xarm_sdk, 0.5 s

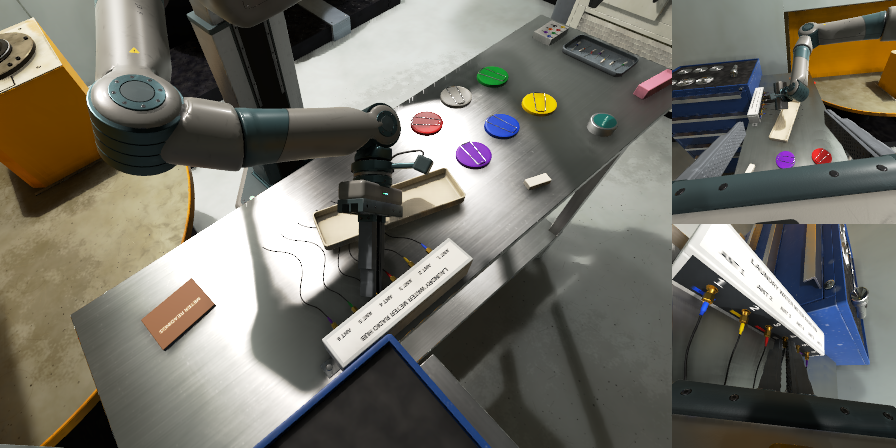R 725 -312 33, 60 -63 -49, -5 -65 76, 7. L 646 163 292, -6 -92 -38, -100 4 5, 128. Camera 901 -471 600, -46 30 -84, 67 74 -10
right.set_servo_cartesian([724.9, -312.2, 33.4, 122.9, -24.8, 28.2])
right.set_gripper_position(49)
left.set_servo_cartesian([646.4, 163.1, 292.2, 173.2, -67.3, -86.0])
left.set_gripper_position(850)

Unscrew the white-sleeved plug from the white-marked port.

right.set_servo_cartesian([724.8, -312.4, 34.4, 130.9, -28.5, 24.6])
right.set_gripper_position(129)
left.set_servo_cartesian([645.6, 163.5, 292.4, 173.3, -67.3, -86.2])
